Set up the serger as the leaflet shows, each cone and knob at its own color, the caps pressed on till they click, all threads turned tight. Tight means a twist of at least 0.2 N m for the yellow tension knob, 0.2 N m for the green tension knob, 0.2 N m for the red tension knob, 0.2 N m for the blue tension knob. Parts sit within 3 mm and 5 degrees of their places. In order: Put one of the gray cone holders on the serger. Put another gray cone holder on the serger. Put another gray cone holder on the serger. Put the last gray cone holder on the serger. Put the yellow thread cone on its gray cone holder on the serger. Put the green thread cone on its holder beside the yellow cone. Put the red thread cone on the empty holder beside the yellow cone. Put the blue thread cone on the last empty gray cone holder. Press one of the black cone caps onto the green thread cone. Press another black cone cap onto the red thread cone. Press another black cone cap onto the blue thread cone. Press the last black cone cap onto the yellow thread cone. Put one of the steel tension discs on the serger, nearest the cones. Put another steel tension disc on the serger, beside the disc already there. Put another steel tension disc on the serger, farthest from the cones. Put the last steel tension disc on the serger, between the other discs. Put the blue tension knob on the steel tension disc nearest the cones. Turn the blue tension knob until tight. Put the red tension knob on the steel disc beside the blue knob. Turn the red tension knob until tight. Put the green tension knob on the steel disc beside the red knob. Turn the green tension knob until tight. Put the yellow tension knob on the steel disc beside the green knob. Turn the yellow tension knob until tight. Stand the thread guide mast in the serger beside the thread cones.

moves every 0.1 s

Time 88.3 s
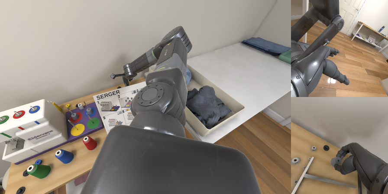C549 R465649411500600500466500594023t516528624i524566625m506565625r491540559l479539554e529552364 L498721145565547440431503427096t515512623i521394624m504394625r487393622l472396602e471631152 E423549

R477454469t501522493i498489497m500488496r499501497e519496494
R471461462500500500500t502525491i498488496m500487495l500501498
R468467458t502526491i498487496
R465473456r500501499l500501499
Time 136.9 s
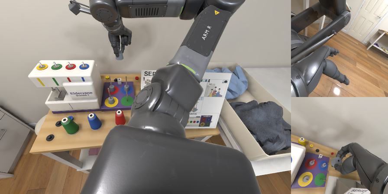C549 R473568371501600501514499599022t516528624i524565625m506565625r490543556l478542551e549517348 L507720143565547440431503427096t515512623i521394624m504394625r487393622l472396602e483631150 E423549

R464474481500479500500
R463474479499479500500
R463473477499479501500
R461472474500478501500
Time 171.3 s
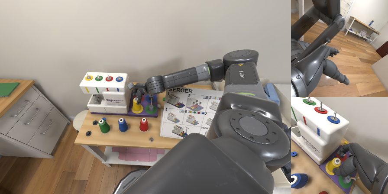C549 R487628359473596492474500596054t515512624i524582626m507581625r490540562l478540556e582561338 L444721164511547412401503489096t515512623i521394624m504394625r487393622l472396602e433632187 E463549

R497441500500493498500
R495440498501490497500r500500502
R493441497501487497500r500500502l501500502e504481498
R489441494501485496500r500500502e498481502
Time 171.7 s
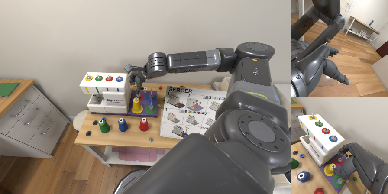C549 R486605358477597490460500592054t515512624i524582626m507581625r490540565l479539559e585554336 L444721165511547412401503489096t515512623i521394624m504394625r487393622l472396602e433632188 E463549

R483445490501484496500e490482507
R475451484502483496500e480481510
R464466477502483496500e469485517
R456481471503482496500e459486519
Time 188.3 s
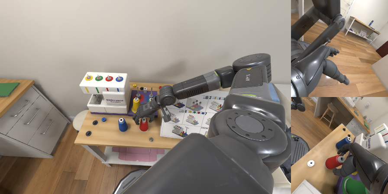C549 R498646329500600500400500492052t515514624i524580625m506580625r490540566l479539560e590561332 L444721164511547412401503489096t515512623i521394624m504394625r487393622l472396602e433632187 E463549

Rt500512500i500488500m500488500
Rt500502500i499499500m500499500
Rt501512498i499495499m500496498r500500499l500501499
Rt502524493i498490497m499491496r500500497l500500497
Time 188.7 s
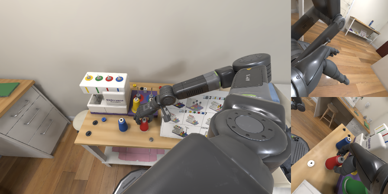C549 R498646329500600500400500492036t515521624i524573625m506573625r490540565l479539559e590561332 L444721164511547412401503489096t515512623i521394624m504394625r487393622l472396602e433632187 E463549

Rt503529490i499485496m499486495l501500497
Rt503527491r500500497l501500497
R499494501500501500500t503528491i498483496m500484495r500500497l501501497
R499485501
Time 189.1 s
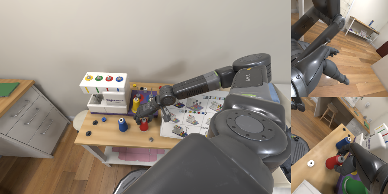C549 R498646329500600500400500492033t515524624i524572625m506572625r491540561l479539555e591561332 L444721164511547412401503489096t515512623i521394624m504394625r487393622l472396602e433632187 E463549

R499470502500504500500t502528491r499500497l500500498
R498456504500509499500l500500498
R497447507500514499500r500501497l500500498
R496445512500516500500
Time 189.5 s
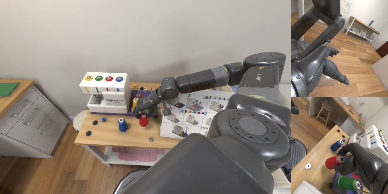C549 R498631331500600500400500503033t515524624i524571625m506571625r490540558l479540553e595557328 L444721164511547412401503489096t515512623i521394624m504394625r487393622l472396602e433632187 E463549

R495448520500517500500l500501499
R493452527500518500500
R492458534500520500500r499501499l500501499
R490466540500520500500
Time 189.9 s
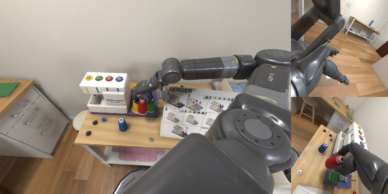C549 R496612340500600500404500527033t515524624i524571625m506571625r490541557l479541552e597554327 L444721165511547412401503489096t515512623i521394624m504394625r487393622l472396602e433632187 E463549

R489473545500520500500
R489480549500519500500r500502499l500501500e483494515
R488486552500519500500e480493516
R488490554500518500500
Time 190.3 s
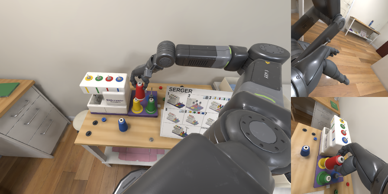C549 R493603359500600500414500552032t515524624i524571625m506571625r490543556l478542551e590553333 L444721165511547412401503489096t515512623i521394624m504394625r487393622l472396602e433632188 E463549

R488496555500518500500
R488502554501516500500
R490509544501512499500
R493515526501507499500
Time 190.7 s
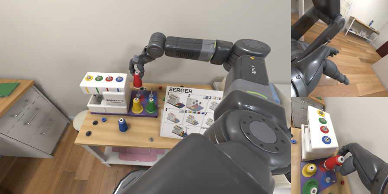C549 R488604379500600499427500569032t515524624i524571625m506571625r490543556l478542551e581553339 L444721164511547412401503489096t515512623i521394624m504394625r487393622l472396602e433632188 E463549

R497515511501504500500
R499509502
hold
hold
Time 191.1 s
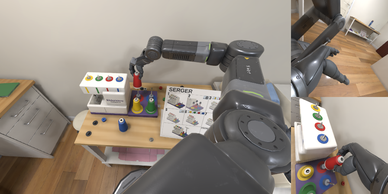C549 R488608382500600500430500571032t515524624i524571625m506571625r490543556l478542551e580554340 L444721164511547412401503489096t515512623i521394624m504394625r487393622l472396602e433632188 E463549

R499499500
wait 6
R499499499
hold
hold
hold
R500501501
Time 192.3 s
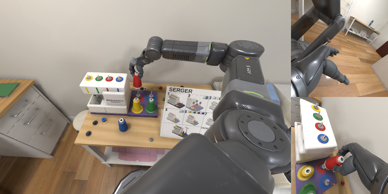C549 R488608382500600500430500571032t515524624i524571625m506571625r490543556l478542551e580554340 L444721164511547412401503489096t515512623i521394624m504394625r487393622l472396602e433632188 E463549

R500502501501500500500
R500504501
R499504500
R499506500
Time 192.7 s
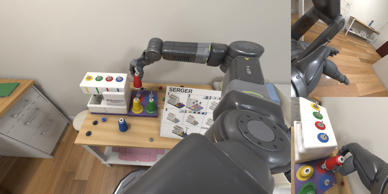C549 R488609382500600501430499571032t515524624i524571625m506571625r490543556l478542551e580554339 L444721164511547412401503489096t515512623i521394624m504394625r487393622l472396602e433632188 E463549

R499508500
R499511500
R499515499
R499527500
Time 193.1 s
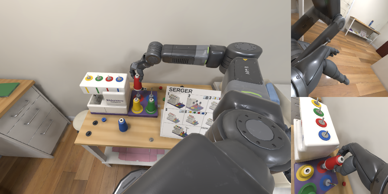C549 R488614382500600501430499571032t515524624i524571625m506571625r490543556l478542551e580556340 L444721164511547412401503489096t515512623i521394624m504394625r487393622l472396602e433632188 E463549

R499540500e496508502
R499548500
R499546499
R499536500
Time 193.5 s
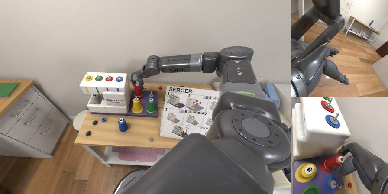C549 R488630382500600501430499571032t515524624i524571625m506571625r490543556l478542551e577560341 L444721164511547412401503489096t515512623i521394624m504394625r487393622l472396602e433632187 E463549

R499524500
R499513500t501529491m500486496
R500508499
hold
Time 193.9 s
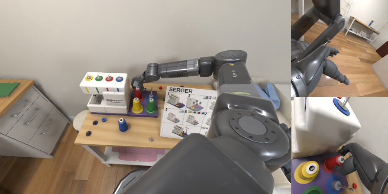C549 R488638382500600501430499571032t514524624i524571625m506571625r490543556l478542551e576563341 L444721164511547412401503489096t515512623i521394624m504394625r487393622l472396602e433632187 E463549

R499501500
hold
hold
R499500500500501500500t501515496i499492498m500493497
R499500500500502500500t500501500i500501500m500499500
